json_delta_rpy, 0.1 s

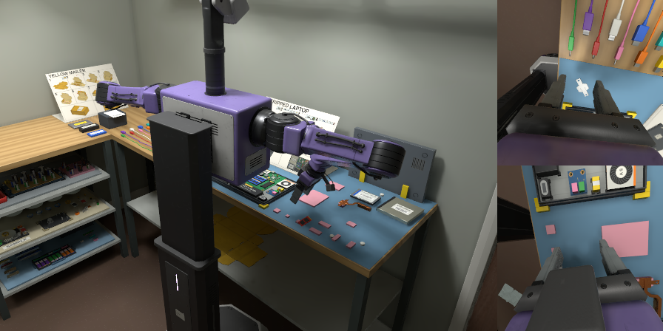R 299 -191 65, 1 39 -92, 100 -3 0, 72. L 291 380 83, -1 0 -100, 99 -10 -1, 52. Base. Camera -841 -836 840, 70 55 -45, 62 -78 1

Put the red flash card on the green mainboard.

{"right": {"position": {"x": -10.5, "y": -15.0, "z": -4.7}, "rotation": {"roll": 0.9, "pitch": 0.0, "yaw": -1.3}}}
